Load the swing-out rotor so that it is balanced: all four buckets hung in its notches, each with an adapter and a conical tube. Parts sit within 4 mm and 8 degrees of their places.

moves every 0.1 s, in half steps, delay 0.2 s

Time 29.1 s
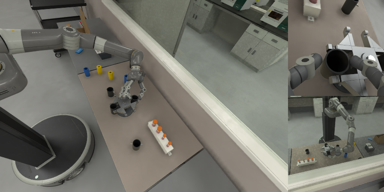C553 R504675378506557418413462468048t500464675i530595676m500535678r470595676e408605417

R500480498t500498500i500512494m500502500r500512494
R499474488504492498500t500494501i500517491m500505501r500517491
R500472474508484499500i500520487r500520487
R499474462510476499500i500518487r500518487
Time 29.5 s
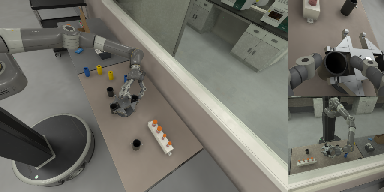C553 R505673378506557418413462468048t500464675i530597675m500535677r470597675e408604418

R500480450512470497500i500513490m500502500r500513490e433500541
R498484444512468497500t500499500i500509493r500509493
R498488440510468497500
R501492438510468497500i500502498r500502498
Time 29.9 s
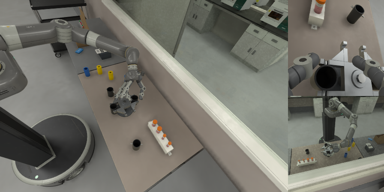C553 R505668370520563425420466451058t500458676i530620661m500539678r470620661e395602427

R501494436510468497500e487458515
R500494440510472497500i500501499r500501499e505440508
R500498450508476497500e512442503
R501500456506480494500e520446495
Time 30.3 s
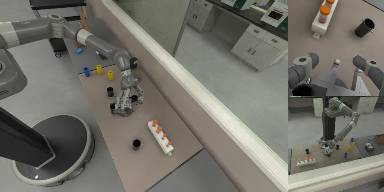C553 R506666357538568438434473430059t500458676i530624658m500540678r470624658e388596432

R501500456504482494500
R499500454504484496500
R499502458504486496500e525476488
R499502460502488494500e517506491
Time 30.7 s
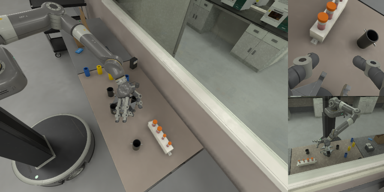C553 R506665346550570449446479419059t500458676i530625657m500540678r470625657e393583431

R499502458502486494500
R501502454504486494500
R504504450505486490500
R504506446505486486500
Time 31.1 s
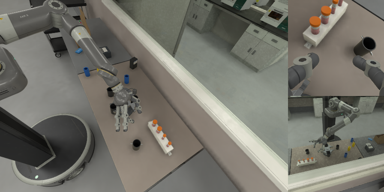C553 R506666337557569456454483413059t500458676i530625657m500540678r470625657e398582429

R502506440503486486500
R503510430503488482500
R504516422504490476500
R502518424504494474500
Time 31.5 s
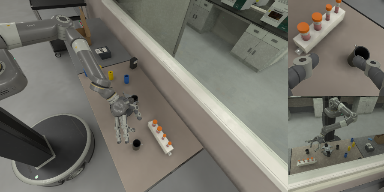C553 R507667325567566465462489408059t500458676i530625657m500540678r470625657e401598425

R501520434504496476500
R502522452501498480500e505560464
R500524470501502486500e508524479
R499518486501502492500e507504490
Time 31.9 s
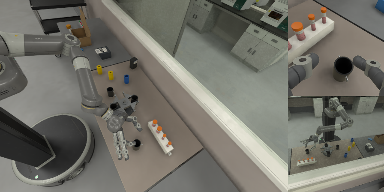C553 R508670309579554470466498406059t500458676i530625657m500540678r470625657e405617415

Re504502494
R500502500
hold
hold
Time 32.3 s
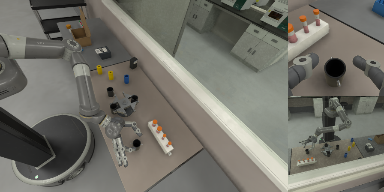C553 R509673305582549470465500406059t500458676i530625657m500540678r470625657e407620412

hold
hold
hold
R502516498e506498496
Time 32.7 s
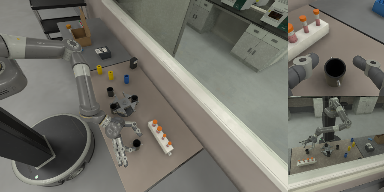C553 R509673305582549470465500406059t500458676i530625657m500540678r470625657e407621412

R502530498498498500500t500503500m500496500e507504492
R502534498t500504499i500499501m500494499r500499501e505504492
R500530500t500504500i500500501m500497500r500500501e503506492
R498522500t500505500m500495500e504502494
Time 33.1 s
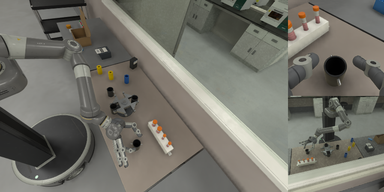C553 R509677305582549470466500406058t500458676i530625657m500540678r470625657e408621411

R500512500t500505500m500496500e508494497
R500506500t500505500m500495500e506492498
Rt500505500m500495500
Rt500505500i500501499m500495500r500501499
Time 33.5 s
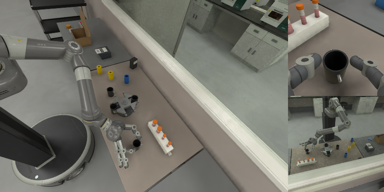C553 R509682305582548470466500406047t500463676i530624658m500534678r470624658e409621410

Rt500502499m500497499
Rt500506498i500499501m500489497r500499501
Rt500511496i500495504m500482494r500495504
Rt500513496i500491507m500480493r500491507
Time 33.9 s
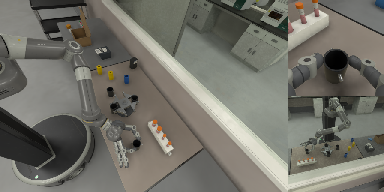C553 R509682305582548470466500406042t500467676i530623658m500532678r470623658e409620410

Rt500514497i500491507m500479494r500491507
Rt500513497i500492506r500492506
Ri500492505m500480494r500492505
Ri500492505r500492505
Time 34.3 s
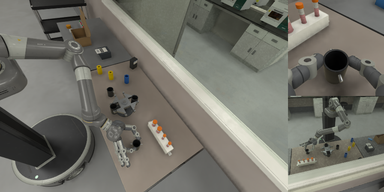C553 R509682305582548470466500406039t500468675i530616665m500530677r470616665e409620410

Ri500492505r500492505
Ri500492505r500492505
hold
R500498500
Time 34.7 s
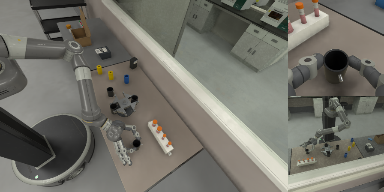C553 R509682305582548470466500406039t500468675i530606671m500530678r470606671e409620410

R500488500e496504502
R500474502e496498506
R497456510502496500500e491500507
R495442518506492498500e489498511
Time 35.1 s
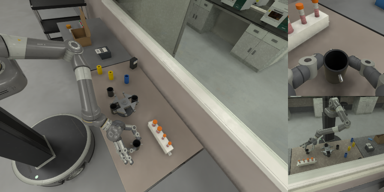C553 R509681304582548470466500406039t500468675i530601674m500530678r470601674e409621410

R489438535510486501500e495484514
R488440553516480501500e505464516
R485450563518476501500e517450509
R483462565518472503500
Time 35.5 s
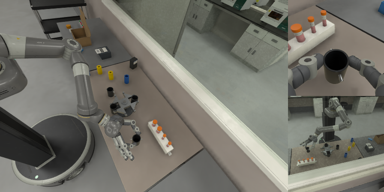C553 R508670309584550477472504404039t500468675i530600674m500530678r470600674e407619413

R483472567520472503500
R485478567520472505500
R487484567520470507500
R487486565520472507500
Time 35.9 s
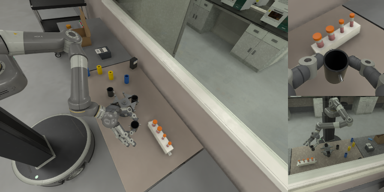C553 R504661324585553500490517402039t500468675i530600674m500530678r470600674e410608415

R488490557516474505500
R488494547514478505500
R494498534510484505500
R496498524508488503500
